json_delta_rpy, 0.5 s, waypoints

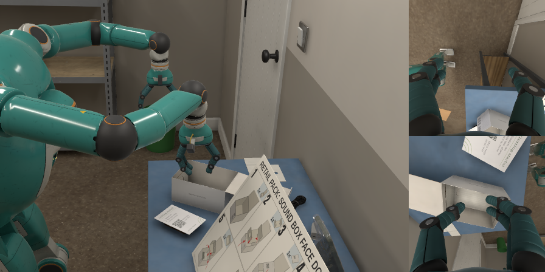R 538 -101 127, 10 10 -99, -97 21 -8, 38, tips 0 -30 146, 12 24 146, -12 25 147. L 437 331 121, 0 -1 -100, 100 2 0, 118, tips 0 68 146, 12 -67 147, -12 -67 147. Base. Camera 420 -1280 834, 10 88 -46, 100 -9 4

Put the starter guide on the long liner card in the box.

{"right": {"position": {"x": -9.8, "y": -16.4, "z": 2.9}, "rotation": {"roll": 1.3, "pitch": -2.6, "yaw": 6.4}, "grip": 0.21, "thumb": {"thumb_x": 0.0, "thumb_y": 5.7, "thumb_z": 0.1}, "index": {"index_x": 0.0, "index_y": -1.0, "index_z": 0.3}, "middle": {"middle_x": 0.0, "middle_y": -2.1, "middle_z": 0.1}}, "left": {"thumb": {"thumb_x": 0.0, "thumb_y": -0.3, "thumb_z": 0.5}, "index": {"index_x": 0.0, "index_y": 0.0, "index_z": 0.2}, "middle": {"middle_x": 0.0, "middle_y": 0.3, "middle_z": 0.2}}}
